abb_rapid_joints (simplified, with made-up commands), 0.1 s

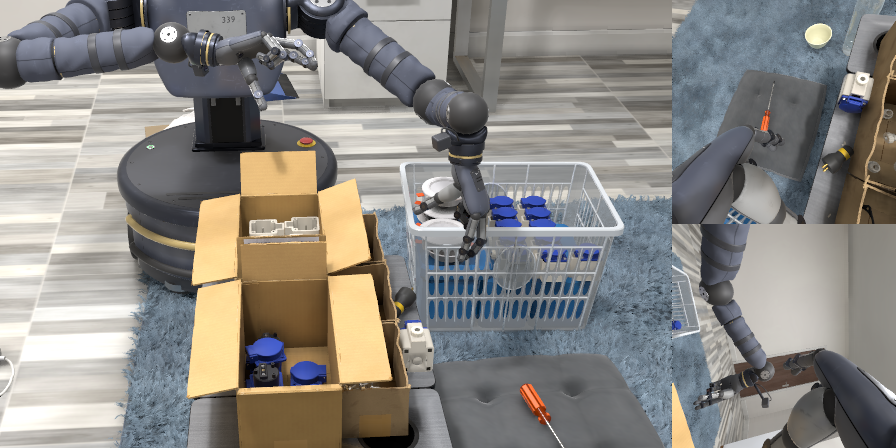R joints 89 30 -82 119 48 -19 1, 453 139 642, 59 62 -51, -38 78 50, 96, tips 15 -12 123, 23 106 124, 6 106 125, -10 40 66, -22 39 60. L joints 50 44 -22 73 49 -99 57, 601 410 408, -16 -49 -85, -60 -64 48, 96, tips 15 12 123, 23 -106 124, 6 -106 125, -10 -40 66, -21 -39 59. Torso joints 154. Camera 1984 111 1254, -86 7 -51, 7 100 1
T_ROB_R: MoveAbsJ [89.1,29.8,-81.7,118.8,48.2,-18.9,0.6], v10, fine, tool0;
T_ROB_R: g_MoveTo 96.0;
T_ROB_R: Set_thumb [15.1,-12.3,123.0];
T_ROB_R: Set_index [23.3,105.5,124.3];
T_ROB_R: Set_middle [6.2,106.3,125.3];
T_ROB_R: Set_ring [-9.7,39.9,66.1];
T_ROB_R: Set_little [-21.7,39.4,60.0];
T_ROB_L: MoveAbsJ [49.8,44.2,-22.4,72.6,49.4,-98.5,57.0], v10, fine, tool0;
T_ROB_L: g_MoveTo 96.0;
T_ROB_L: Set_thumb [15.1,12.3,123.0];
T_ROB_L: Set_index [23.3,-105.6,124.3];
T_ROB_L: Set_middle [5.9,-106.2,125.3];
T_ROB_L: Set_ring [-9.7,-40.0,66.0];
T_ROB_L: Set_little [-21.2,-38.9,59.1];
Set_torso [154.1];

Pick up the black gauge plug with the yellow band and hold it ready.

T_ROB_R: MoveAbsJ [89.1,29.9,-81.7,118.8,48.2,-18.8,0.6], v10, fine, tool0;
T_ROB_R: Set_thumb [14.9,-12.0,123.1];
T_ROB_R: Set_index [23.1,105.6,124.3];
T_ROB_R: Set_middle [5.9,106.3,125.3];
T_ROB_R: Set_ring [-9.8,39.9,66.6];
T_ROB_R: Set_little [-21.5,39.4,59.9];
T_ROB_L: MoveAbsJ [56.3,42.2,-30.4,68.9,46.1,-98.6,59.9], v400, fine, tool0;
T_ROB_L: Set_thumb [15.0,12.0,123.1];
T_ROB_L: Set_index [23.1,-105.7,124.2];
T_ROB_L: Set_middle [6.0,-106.2,125.3];
T_ROB_L: Set_ring [-9.8,-40.1,65.9];
T_ROB_L: Set_little [-20.6,-39.0,59.4];
